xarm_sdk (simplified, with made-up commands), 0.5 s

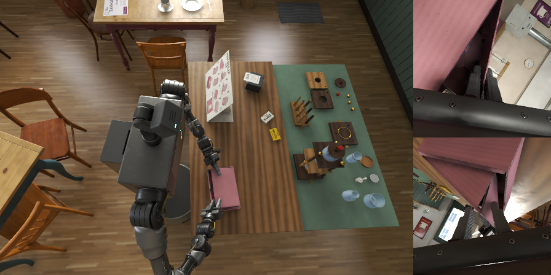R 344 -132 914, 25 77 -59, -82 -16 -56, 32. L 341 33 900, 54 -82 -19, 37 3 93, 8. Base. Camera 249 -296 2249, -1 38 -92, 99 12 4
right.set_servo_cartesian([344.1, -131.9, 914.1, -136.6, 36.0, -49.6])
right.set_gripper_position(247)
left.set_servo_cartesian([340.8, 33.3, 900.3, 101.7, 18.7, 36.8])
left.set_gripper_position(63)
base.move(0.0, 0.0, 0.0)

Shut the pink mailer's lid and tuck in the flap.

right.set_servo_cartesian([344.8, -132.5, 911.6, -136.7, 36.0, -47.0])
right.set_gripper_position(556)
left.set_servo_cartesian([334.8, 39.9, 895.8, 101.5, 19.4, 36.8])
left.set_gripper_position(295)
base.move(-0.1, 0.0, 0.0)
